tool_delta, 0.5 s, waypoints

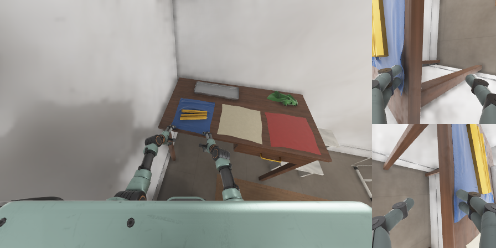R 127 778 406, -24 65 72, 15 -71 69, 73, tips 0 -43 146, 12 46 147, -12 50 147. L -103 787 455, 33 72 61, -16 68 -71, 109, tips 0 63 146, 12 -62 147, -12 -65 147. Base. Head 0 55. Camera 1558, 0 82 57, 100 0 0

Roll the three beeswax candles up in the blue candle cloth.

R499501502499500500497t500498500i500498499m500491501 L500495501502500501488t500496500i500507500m500509500 B500500500 E500500
